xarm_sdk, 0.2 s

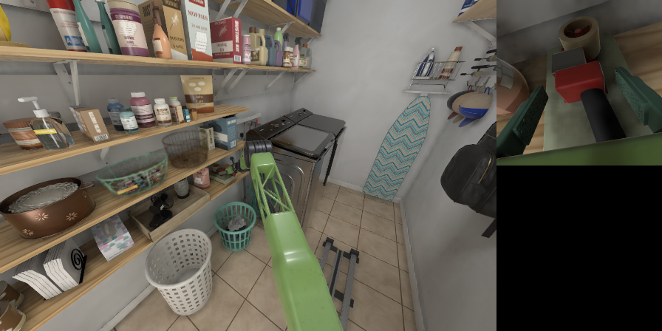R 1236 159 80, 62 61 -50, 69 -72 -1, 94. Base. Camera 29 178 782, 86 -16 -48, -18 -98 0
arm.set_servo_cartesian([1236.5, 158.6, 80.5, -179.0, -60.2, 43.1])
arm.set_gripper_position(768)
base.move(0.0, 0.0, 0.0)

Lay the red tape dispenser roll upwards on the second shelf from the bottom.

arm.set_servo_cartesian([1244.3, 165.1, 77.4, -179.7, -60.1, 43.6])
base.move(0.0, 0.1, 0.0)
